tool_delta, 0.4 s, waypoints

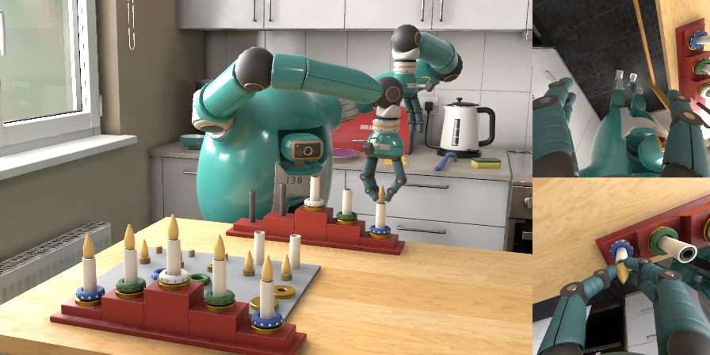R 273 337 1470, 0 100 1, -80 -1 60, 8, tips 0 -13 145, 12 12 146, -12 11 147. L 361 216 1705, 1 100 -1, -66 0 -75, 126, tips 0 75 145, 12 -74 147, -12 -74 147. Base. Camera 467, 0 20 98, 100 -1 0

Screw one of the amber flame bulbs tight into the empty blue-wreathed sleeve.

R501501501500501601492t500508497i500495498m500495498 L500500501500500502500 B501500500
